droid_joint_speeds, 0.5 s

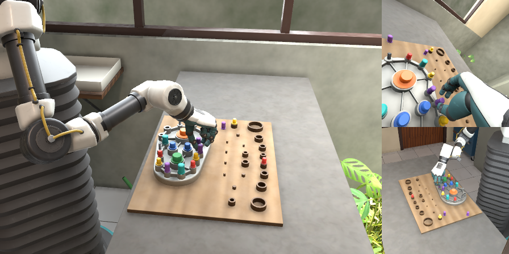R joints -12 35 115 21 -61 19, 410 -364 85, 6 -1 -100, 100 -5 6, 17, tips 17 30 125, 25 62 126, 6 64 125, -10 42 57, -22 42 51. Torso joints 418. Base. Camera -125 -1140 687, 47 73 -50, 84 -54 0

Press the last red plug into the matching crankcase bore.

[0.63, 0.05, -0.75, 0.53, 0.06, -0.70, 0.78, -0.002, -0.001, 0.000, -0.001, 0.002, 0.000, 0.000, 0.001, 0.000, 0.000, -0.006, 0.010, 0.002, -0.005, 0.012, 0.000, 0.000, 0.000, 0.000]
